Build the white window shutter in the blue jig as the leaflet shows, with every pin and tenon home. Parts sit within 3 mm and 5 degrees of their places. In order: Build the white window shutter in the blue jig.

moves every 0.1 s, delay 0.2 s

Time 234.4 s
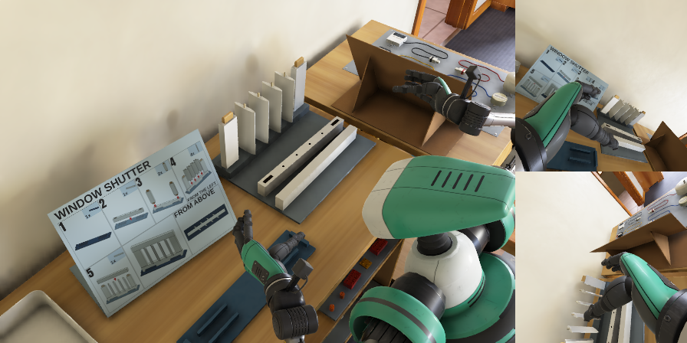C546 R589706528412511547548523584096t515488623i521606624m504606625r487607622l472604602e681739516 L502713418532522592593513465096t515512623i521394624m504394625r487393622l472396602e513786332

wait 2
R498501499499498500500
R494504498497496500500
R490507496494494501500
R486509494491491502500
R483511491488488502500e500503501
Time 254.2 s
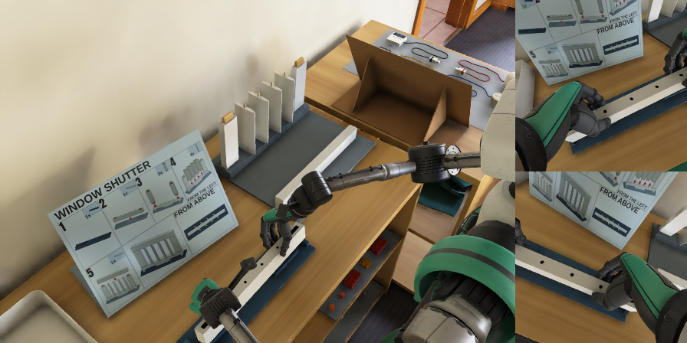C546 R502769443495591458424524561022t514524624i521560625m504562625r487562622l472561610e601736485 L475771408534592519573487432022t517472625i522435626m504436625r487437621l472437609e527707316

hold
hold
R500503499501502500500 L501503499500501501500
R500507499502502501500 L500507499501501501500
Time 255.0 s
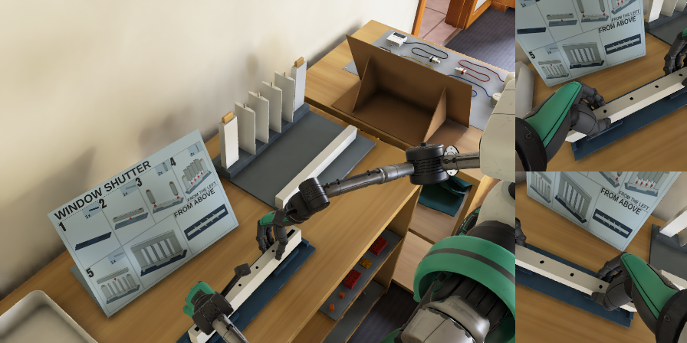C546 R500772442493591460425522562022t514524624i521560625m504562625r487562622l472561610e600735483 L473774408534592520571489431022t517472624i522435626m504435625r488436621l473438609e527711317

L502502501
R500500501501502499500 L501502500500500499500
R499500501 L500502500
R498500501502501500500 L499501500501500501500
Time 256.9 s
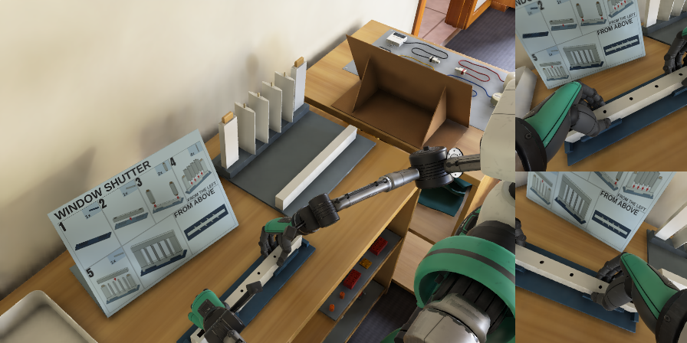C546 R501777442483593469424508564023t515523625i521560625m504561625r487562622l472561610e603739484 L474779408525593529571503430023t516473625i520434625m504435625r488436621l472438610e529708314

Rt500499500i500503500m500503500r500503500l500503500 L500500500t500501500i500498500m500498500r500497500l500497500
Rt500497499i500507500m500506500r500507500l500507500 Lt500506500i500495500m500495500r500494500l500493500
Rt500493499i500512500m500511500r500510500l500515499 Lt500510499i500490500m500490500r500490500l500489500
Rt500495499i500511500m500510500r500510500 Lt499507500i500493500m500492500l501489500
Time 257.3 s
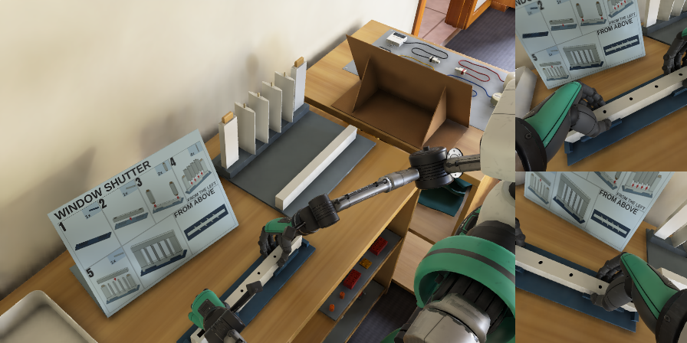C546 R501777442483594469425508565029t515519625i521564625m504565625r487565622l473564610e603739484 L474779408525593529572503430028t516475625i520431626m504432626r488433621l472434610e529708314

Rt500499500 Lt499503500r500495500l501492499
Rt501502500 Ll500496499
Rm500501500 Li501500500r500499500
hold
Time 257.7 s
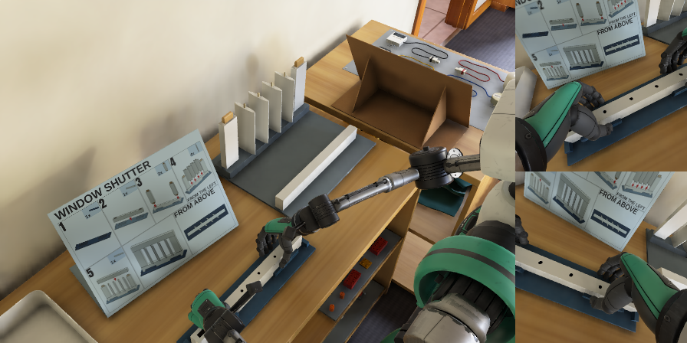C546 R501777442483594469425508565045t514515624i521575625m504575625r487576622l473578609e603739484 L474779408525593529572503430045t515483625i520423626m504424626r488424621l473423610e529708315

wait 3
R501500500
hold
Rt500501500
hold
hold
R500488500 L500489500
R500476502 L500479501
R501471508e497489510 L499475506
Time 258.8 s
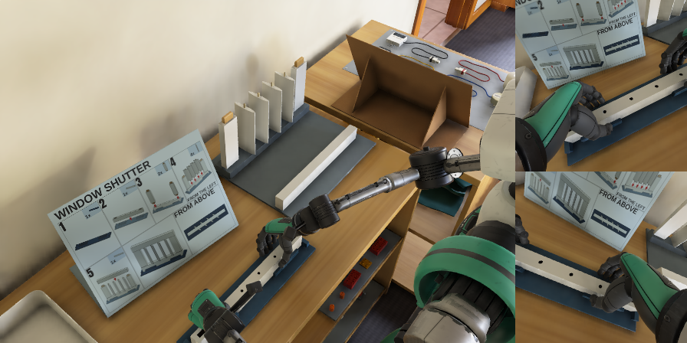C546 R502777442483594469425508565044t515517624i521576625m504576625r487577622l473578609e603739484 L474779408525593529572503430045t515483625i521424626m504423626r488423621l472421609e529708315

R502474518 L498478513500499500500
R502477531501500501500 L496480522501498501500
R502479541 L495481528
R503483546501500501500 L494482532500499501500
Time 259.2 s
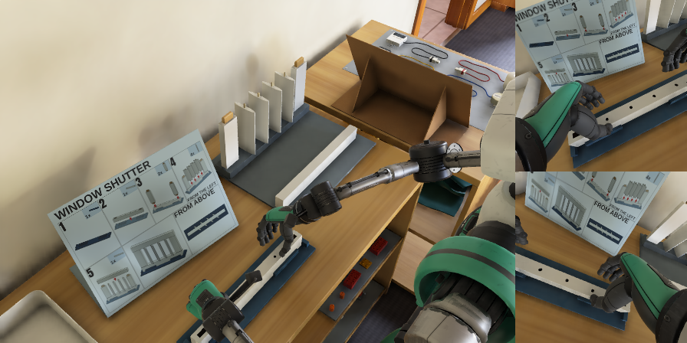C546 R502767445483594469425508565043t515517624i521576625m504576625r487577622l473578609e603736487 L473771410524593529572503431045t515483625i521424626m504423626r488423621l472421609e528706314

R504487546501500502500 L493484533500498501500e489522522
R504492541 L494487531
R503495533 L495490526500499501500
R501497519 L497494516500499501500
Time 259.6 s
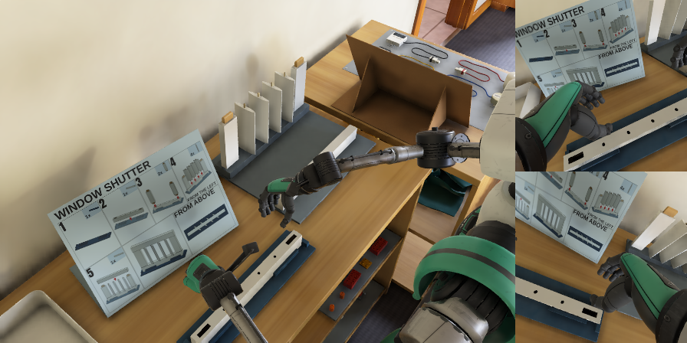C546 R503760463481594471425505565043t515517624i521576625m504576625r487577622l473578609e609733496 L471763423522593530573504432045t515483625i521424626m504423626r488423621l472421609e525715321

hold
hold
hold
hold
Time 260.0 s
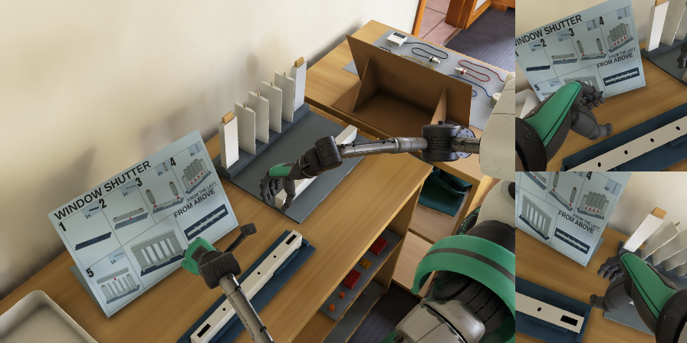C546 R504759473480594471424504565043t515517624i521576625m504576625r487577622l473578609e612732499 L469761430521593530574505433045t515483625i521424626m504423626r488423621l472421609e522719327

B500499500
B503492500
B507478499
B512463498
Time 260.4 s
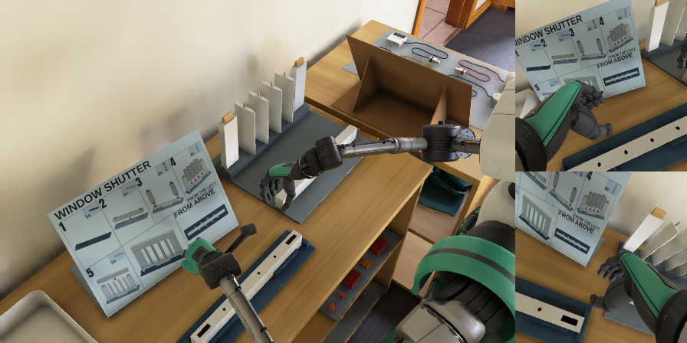C546 R504759473480594472425504566043t515517624i521576625m504576625r487577622l473578609e612732499 L469761430521593530574505433045t515483625i521424626m504423626r488423621l472421609e522719327

L503499506 B515452497
B517446496
B517447497
B515454498
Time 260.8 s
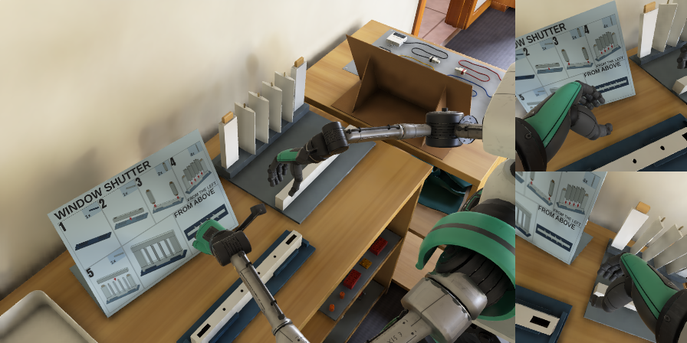C546 R511759489480594472425504566043t515517624i521576625m504576625r487577622l473578609e617732512 L476761447521593530574505433045t515483625i521424626m504423626r488423621l472421609e527719341

B511465498
B506480498
hold
hold
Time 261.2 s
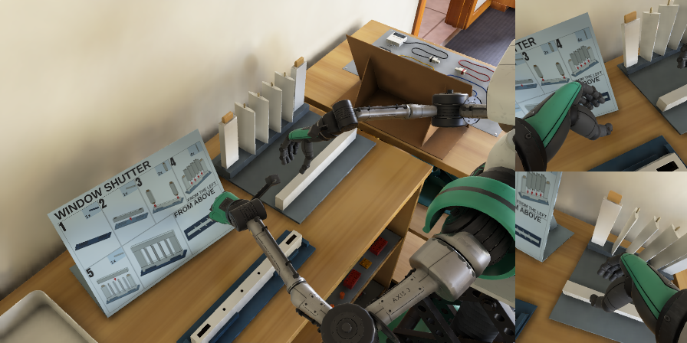C546 R518759508480594471425504567043t515517624i521576625m504576625r487577622l473578609e626732531 L483761466521593529573505432045t515483625i521424626m504423626r488423621l472421609e534719360

hold
hold
hold
hold
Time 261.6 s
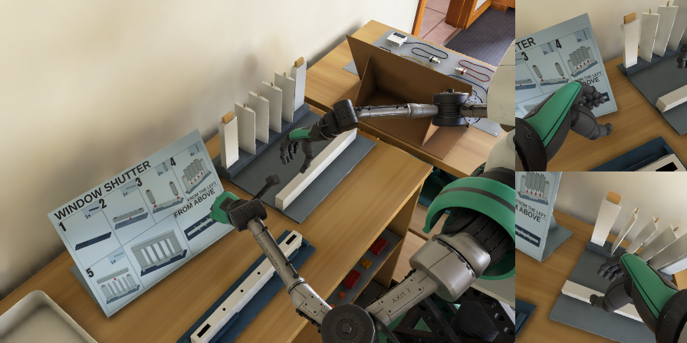C546 R518759507480594472425504567043t515517624i521576625m504576625r487577622l473578609e626732533 L483761465521593530573505432045t515483625i521424626m504423626r488423621l472421609e535719362

hold
hold
hold
hold
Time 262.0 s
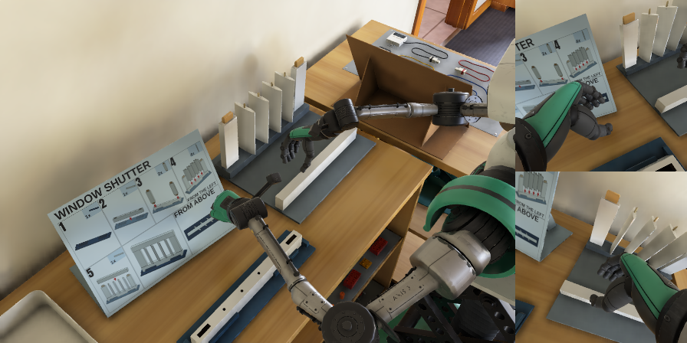C546 R518759508480594472426504567043t515517624i521576625m504576625r487577622l473578609e626732533 L483761466521593530573505432045t515483625i521424626m504423626r488423621l472421609e535719362

hold
R500500499e500509493
R500500498e500517486
R500500497e500520482
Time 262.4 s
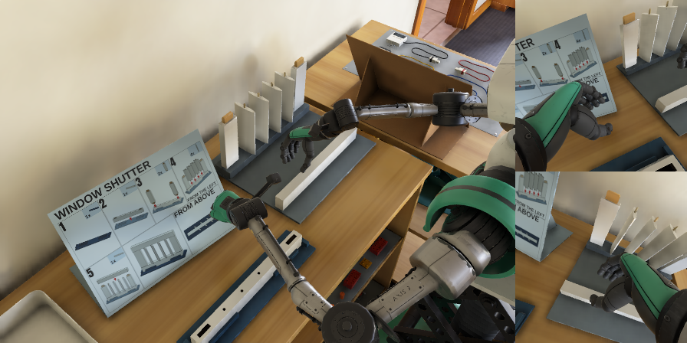C546 R518759508480594472426504567043t515517624i521576625m504576625r487577622l473578609e626732533 L483761466521593530573505432045t515483625i521424626m504423626r488423621l472421609e535719362

R500499498500499500500e499514486
hold
hold
hold
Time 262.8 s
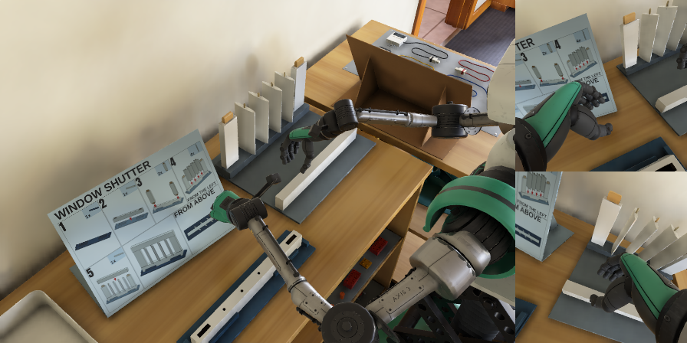C546 R518759507480594472425504566043t515517624i521576625m504576625r487577622l473578609e626739527 L483761466521593530573505432045t515483625i521424626m504423626r488423621l472421609e535719362

R501492513 L502492510
R502484526501500501500 L503484520500499501500
R503477539501500502500 L504477528500498502500
R504475543501500502500 L505475531500497502500
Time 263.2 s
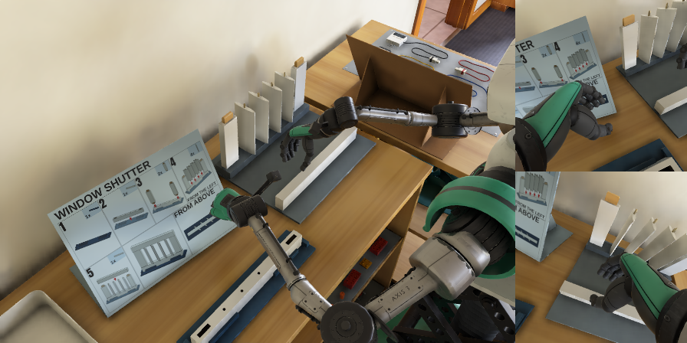C546 R518757511480594472425504567043t515517624i521576625m504576625r487577622l473578609e626739527 L484759468521593530573505432045t515483625i521424626m504423626r488423621l472421609e534719363

R504473546501500502500 L505473534
R505473546501500502500 L505473535501498501500
R505473546502500502500 L504473535501498502500
R505473546502500502500 L504473535501497502500
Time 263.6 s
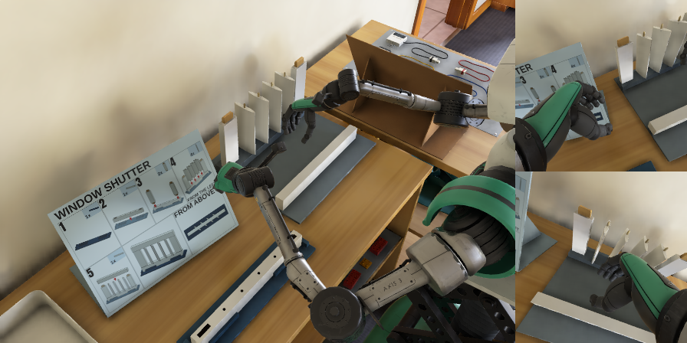C546 R520747529477594474425500566043t515517624i521576625m504576625r487577622l473578609e629734533 L485748481518593531575507435045t515483625i521424626m504423626r488423621l472421609e531722373

R505474546501500502500 L503473536500497502500
R505475547501500502500 L502474536500498502500
R504476548502500502500 L498475536501498502500
R503476548502501503500e501480511 L495477537501498502500
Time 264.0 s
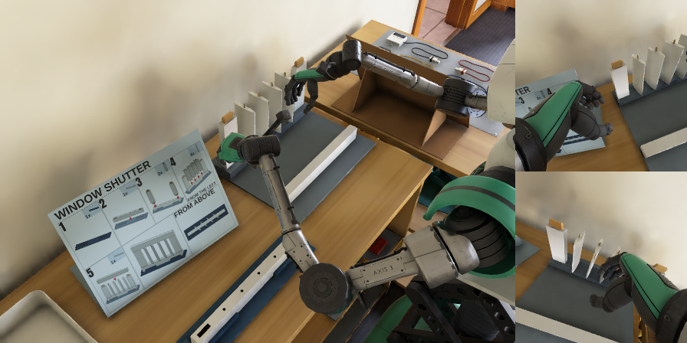C546 R522737548474594476425496566043t515517624i521576625m504576625r487577622l473578609e631728539 L487737496515594532578509438045t515483625i521424626m504423626r488423621l472421609e527723387

R503479549 L490479537
R503481550501500502500 L486483537500498501500
R503485550501500502500 L483487536
R504488551501500502500 L481491535501499501500
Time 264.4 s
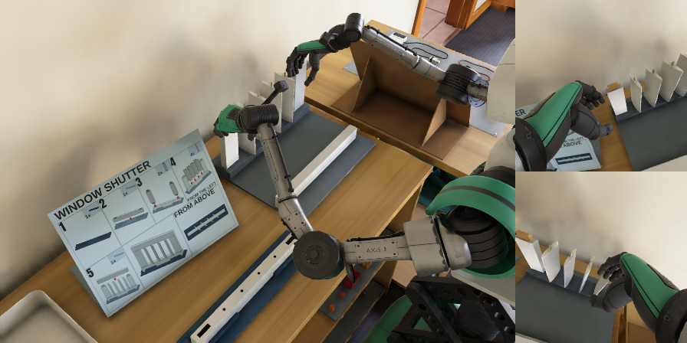C546 R523728569472594479426493567043t515517624i521576625m504576625r487577622l473578609e631720543 L484728512513594533579511439045t515483625i521424626m504423626r488423621l472421609e525719404

R505494549501500502500 L480496533501499502500
R506500546 L480500530
R506505538 L482503526
R505506528501501501500 L486504520
